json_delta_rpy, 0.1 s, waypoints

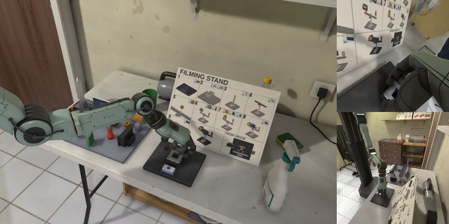R 615 -425 52, 0 0 -100, 39 -92 0, 41, tips 19 22 148, 30 73 149, 7 91 151, -13 51 67. Camera -86 -783 862, 68 39 -62, 51 -86 2

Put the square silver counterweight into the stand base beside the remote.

{"arm": {"position": {"x": -1.7, "y": -0.1, "z": -4.7}, "rotation": {"roll": 0.1, "pitch": 0.0, "yaw": 0.0}, "grip": 0.23, "thumb": {"thumb_x": -0.9, "thumb_y": 23.8, "thumb_z": -5.0}, "index": {"index_x": -0.4, "index_y": -1.5, "index_z": -0.4}, "middle": {"middle_x": 0.7, "middle_y": -20.3, "middle_z": -6.2}, "ring": {"ring_x": 0.0, "ring_y": -0.4, "ring_z": 0.2}}}
